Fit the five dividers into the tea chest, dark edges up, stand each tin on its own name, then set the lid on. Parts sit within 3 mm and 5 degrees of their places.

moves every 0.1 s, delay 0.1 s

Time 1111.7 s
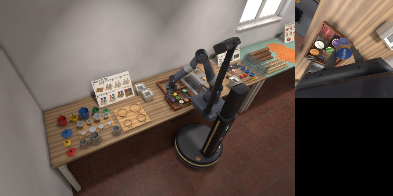C546 R569835584502598520401500511048e616710566

B500442501
B500438501
B500437501
B501438501
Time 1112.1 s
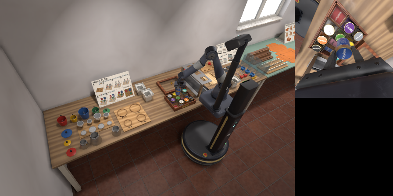C546 R592835596502598519401500510048e639710578

B501442501
B500447501
B500456501
B500467500
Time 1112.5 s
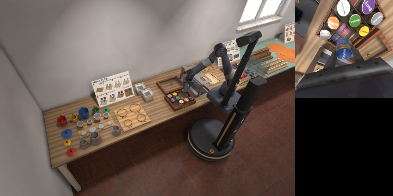C546 R616835608501598519401500510048e665710592

R500500500500501500500 B500478500
B500490500
hold
R499500499
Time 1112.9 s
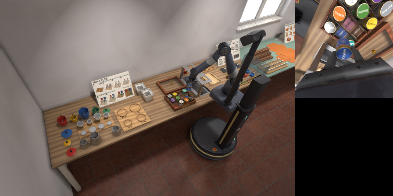C546 R621835611502598519401499511048e671710594

hold
hold
hold
R501504500
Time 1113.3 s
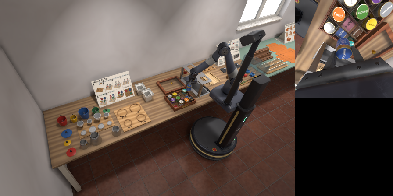C546 R621835611502598519401500511048e670710594

R501511500
R501518501
R502523501
R502521500
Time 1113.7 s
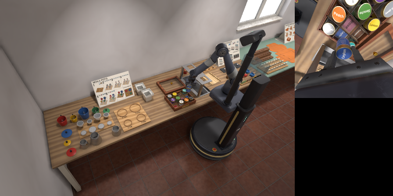C546 R621841611502598519401500511048e667712595

R501516500
R501511500
R501508501
R501505500
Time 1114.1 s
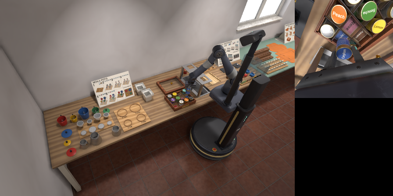C546 R621848611502598519401500511048e662717595

R501503500
hold
hold
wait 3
R504500501
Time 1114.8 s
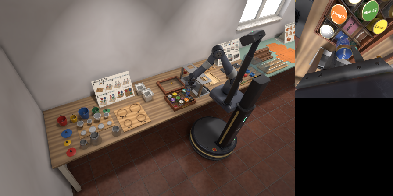C546 R621850611502598519401500511048e660718595

R506502501501500499500
R505508501
R503515500
R501522500
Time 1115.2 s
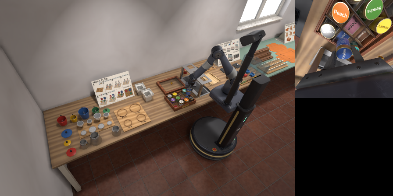C546 R623852611503598520401500511048e659719595

R500526500
R501526500
R502523500
R501517500
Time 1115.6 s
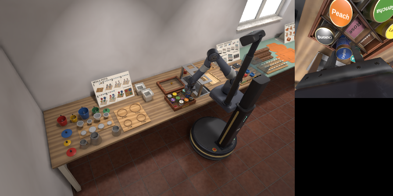C546 R623864611503598520401501511048e652726596

R501510500
R501504500
hold
hold
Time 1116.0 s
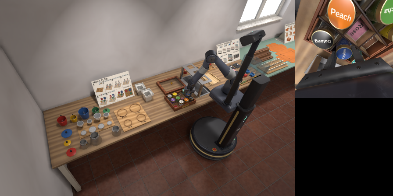C546 R623868611503598520401500511048e649730597

hold
hold
R502500501
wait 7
R501498500
R500497500
hold
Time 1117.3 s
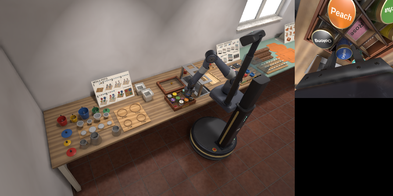C546 R623867611503598520401501511048e649730597

hold
R500500501
R500501501
R501501500
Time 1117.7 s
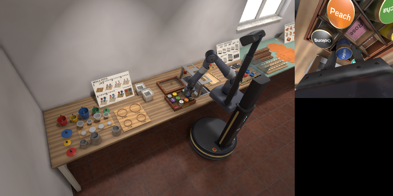C546 R623867612503598520401501511048e649730597

hold
hold
hold
R501499500500500500523
hold
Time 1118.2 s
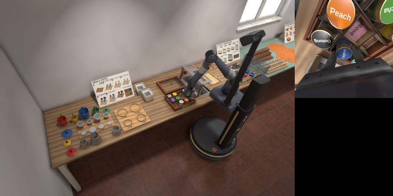C546 R623868611503598520401501511049e649730597

hold
hold
hold
hold
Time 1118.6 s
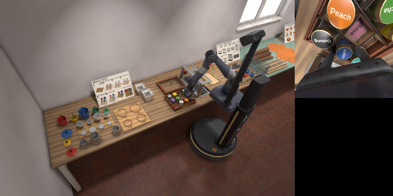C546 R623868611503598520401501511071e649730597

R501497500
R501492500
R501482501
R501469501
R501458503
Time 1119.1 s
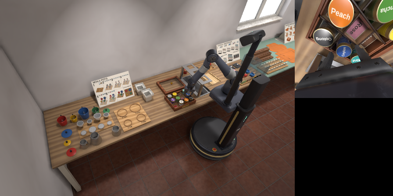C546 R623862612503598520401500511071e654724596

R501450507499501500500
R502447513498502500500
R503448520498503500500
R504454529498504500500
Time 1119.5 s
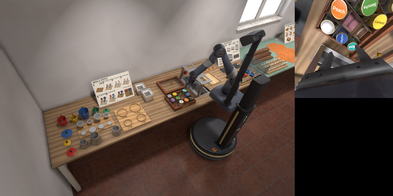C546 R623843615503598519401500512071e666714597

R505460538497505500500
R506469544497505500500
R506476549497505501500
R506481553497505501500
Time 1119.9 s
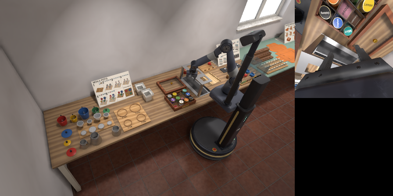C546 R625826630503599514402501519071e678706603

R506485553497505500500
R507487553498505500500
R507487553498505501500
R507486553497504501500
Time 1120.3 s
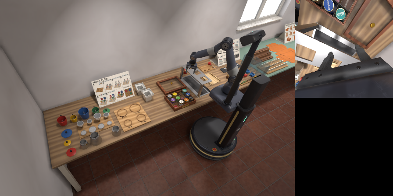C546 R627818653503600509404501527071e682707613

R506486554497504501500
R506487553498505501500
R507486553498505501500
R507486553498505501500
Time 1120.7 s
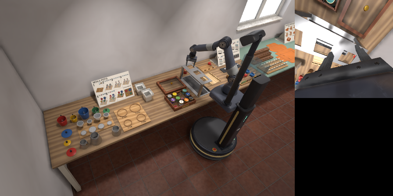C546 R630813677502600504406500533071e682711625

R506486554497505501500
R506488552497505502500
R507490554498505502500
R506501550498505501500
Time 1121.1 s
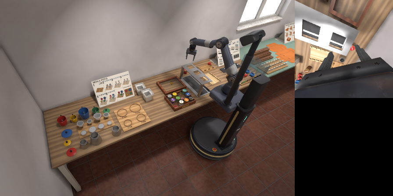C546 R632807701500600499408500540071e682720639

R505516547498505501500
R505531539498504502500
R504542529497504502500
R503549520498505502500
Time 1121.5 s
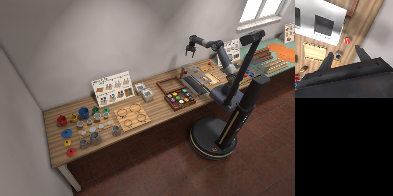C546 R635815723497600494412500547071e680742657

R501554514498505502500
R501554509498504502500
R501554506499503501500
R501549503500502501500
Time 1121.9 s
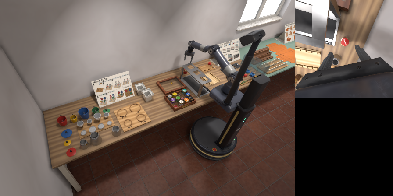C546 R635839729495599490415501553071e678758665

R501543501500502501500
R501533500500501501500
R500522500
R500511500
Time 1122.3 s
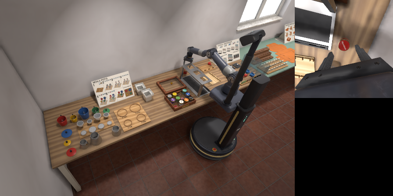C546 R635857729493599490416500555071e678767667

hold
R501500499
hold
hold
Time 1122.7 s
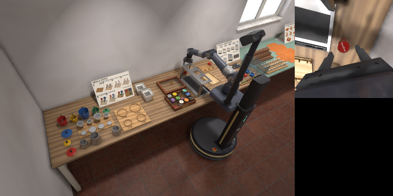C546 R635859730493599490416500555071e678768667

R501503499
R501510498
R500518497
R500522497
R500520498
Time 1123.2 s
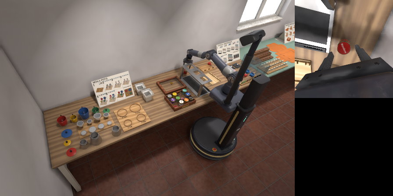C546 R635865729493599490416500555071e677772668

R501515499
R501507500
R501502500
hold
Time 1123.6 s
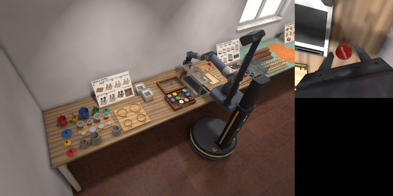C546 R635871729493599490416500555071e677776668

hold
R501499499500500500460
R501499499500500500460
R501499499500500500460
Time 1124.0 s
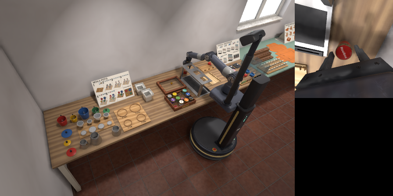C546 R635871729493599490416500555063e677776668

R500499499500500500460
R500499500500500500460
R501499500500500500490
R501498499500500500490
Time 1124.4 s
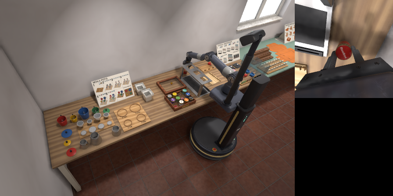C546 R635871729493599490416500555048e677776668

R501490499500500500490
R501479499
R501465500
R501452499
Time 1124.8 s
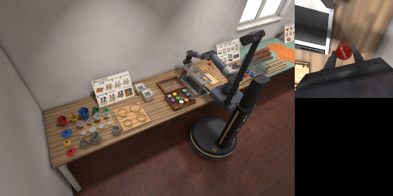C546 R635862729493599490416500555048e677769667

R501444498500498500500
R500439497500495500500
R498438495500491500500
R497438492499488500500
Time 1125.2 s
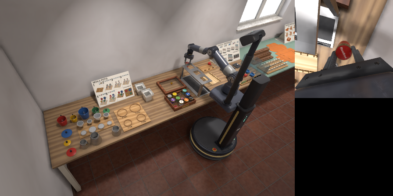C546 R635840728494599490413500550048e678757664

R496440488499486500500
R493442483500484500500
R489448475500483500500
R485455468500483500500
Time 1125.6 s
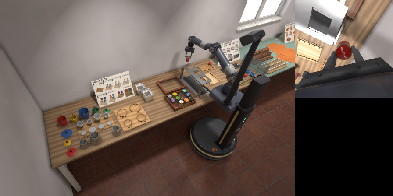C546 R631811720496599489403499526048e678741656

R481472460500484500500
R476488453500484500500
R474501448499483499500
R475509448499483500500
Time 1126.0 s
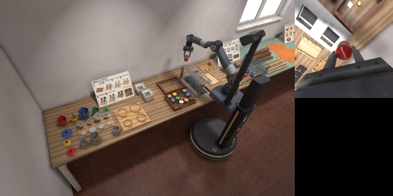C546 R620805701500599488400500501048e674731644

R476512447500483500500
R477512446500483500500
R477512444500482500500
R478512445500482501500
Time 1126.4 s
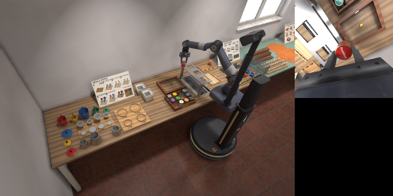C546 R610810680503599488403500477048e670726635

R479512445499483501500
R481512444499483500500
R483512444500483500500
R484513443500483500500
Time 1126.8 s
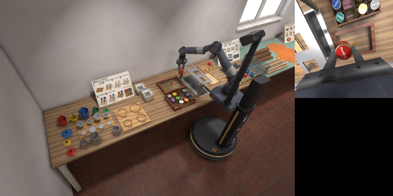C546 R600817652506599490414500449048e663723621

R485513444500483500500
R487512444499483500500
R489512442499483501500
R491512442500483501500
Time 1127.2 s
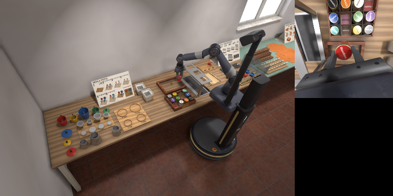C546 R594822631509599491428500431048e659723613

R492512441500482500500
R493512442499483500500
R494513441499483500500
R494514442500484500500
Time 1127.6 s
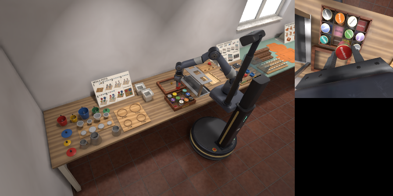C546 R589829602511599494451500413048e654725597

R494518443500486500500
R494521447499489501500
R495525457499493501500
R498528469500496500500
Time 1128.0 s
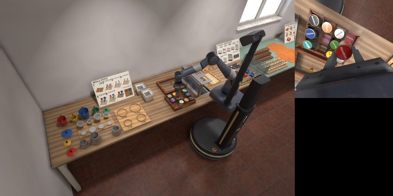C546 R586839579511599496467500406048e648731585

R499526483
R500520493
R501514499
R501508500
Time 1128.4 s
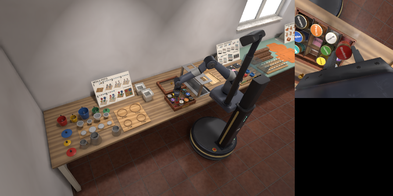C546 R585848574512599496469500405048e644737582

R501504501
R501502501
hold
hold
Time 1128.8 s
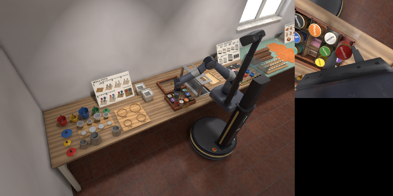C546 R585850574512599496468500405048e644737582

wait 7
R500507500
R500515500
R501523500
R501527500
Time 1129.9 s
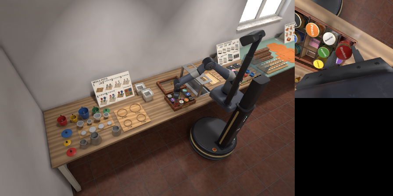C546 R585854574512599496468500405048e642740582

R500527500
R500523500
R501518500
R501511500
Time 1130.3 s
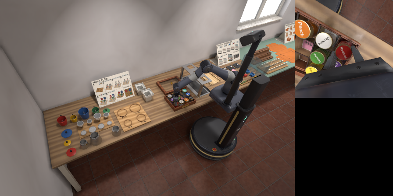C546 R585866574512599496468500405048e638747582

R501504500
hold
hold
R501500500500500500523
R501499500
